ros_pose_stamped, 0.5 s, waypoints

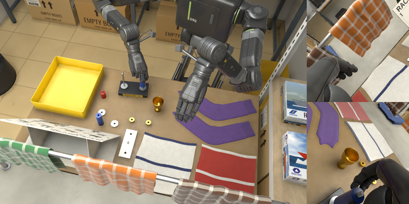R 412 -137 128, -2 1 -100, 64 76 -1, 20, tips 16 29 124, 24 65 125, 6 63 126, -10 43 56, -22 42 51. L 584 155 342, 0 0 -100, -100 0 0, 96, tips 15 12 123, 21 -106 124, 4 -106 125, -13 -107 122, -28 -104 102. Base. Camera 1099 304 1173, -47 -26 -84, -50 87 1
right_pose: {position: {x: 0.4125, y: -0.1373, z: 0.1280}, orientation: {x: -0.343, y: -0.939, z: -0.001, w: 0.010}}
right_gripper: {position: 0.0195}
right_thumb: {thumb_x: 0.0157, thumb_y: 0.0294, thumb_z: 0.1243}
right_index: {index_x: 0.0241, index_y: 0.0645, index_z: 0.1253}
right_middle: {middle_x: 0.0063, middle_y: 0.0633, middle_z: 0.1255}
right_ring: {ring_x: -0.0101, ring_y: 0.0428, ring_z: 0.0557}
right_little: {little_x: -0.0218, little_y: 0.0417, little_z: 0.0511}
left_pose: {position: {x: 0.5840, y: 0.1551, z: 0.3418}, orientation: {x: -0.707, y: 0.707, z: 0.001, w: 0.001}}
left_gripper: {position: 0.0960}
left_thumb: {thumb_x: 0.0151, thumb_y: 0.0120, thumb_z: 0.1231}
left_index: {index_x: 0.0211, index_y: -0.1057, index_z: 0.1242}
left_middle: {middle_x: 0.0040, middle_y: -0.1062, middle_z: 0.1253}
left_ring: {ring_x: -0.0125, ring_y: -0.1069, ring_z: 0.1215}
left_little: {little_x: -0.0281, little_y: -0.1044, little_z: 0.1022}
base: {forward: 0.0000, left: 0.0000, turn_left: 0.000}

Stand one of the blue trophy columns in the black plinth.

right_pose: {position: {x: 0.4126, y: -0.1365, z: 0.1076}, orientation: {x: -0.343, y: -0.939, z: -0.001, w: 0.009}}
right_gripper: {position: 0.0046}
right_thumb: {thumb_x: 0.0163, thumb_y: 0.0432, thumb_z: 0.1204}
right_index: {index_x: 0.0227, index_y: 0.0566, index_z: 0.1231}
right_middle: {middle_x: 0.0062, middle_y: 0.0566, middle_z: 0.1232}
right_ring: {ring_x: -0.0106, ring_y: 0.0422, ring_z: 0.0560}
right_little: {little_x: -0.0214, little_y: 0.0417, little_z: 0.0512}
left_pose: {position: {x: 0.5841, y: 0.1552, z: 0.3416}, orientation: {x: -0.707, y: 0.707, z: 0.002, w: 0.001}}
